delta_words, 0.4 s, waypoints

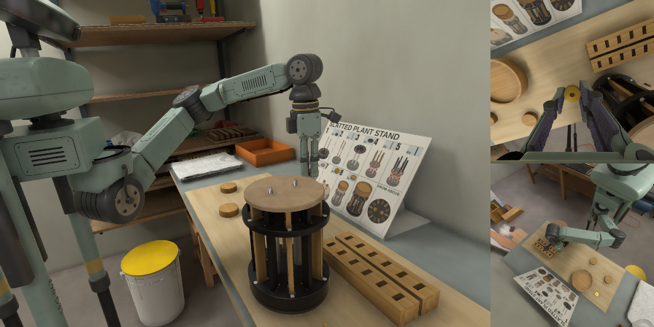R 139 249 679, 1 100 1, 5 1 -100, 25. Base. Camera 1272, -3 31 95, 100 9 0

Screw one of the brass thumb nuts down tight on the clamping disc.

R left 52 up 60 near 60 ccw 28 close 24 B500500500
